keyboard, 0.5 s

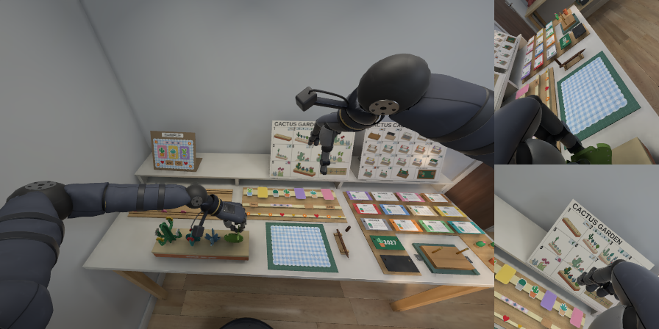R 183 261 339, 0 100 0, 8 0 100, 96, tips 15 -12 123, 21 106 124, 4 106 125, -13 107 122, -28 104 102. L -32 586 301, 11 99 -2, -99 11 -5, 0, tips 15 -39 124, 16 -53 126, 6 -44 65, -10 -42 58, -22 -42 52. Base. Head 5 41. Camera 729, 0 66 75, 100 0 0

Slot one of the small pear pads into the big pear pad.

L> f6 w1
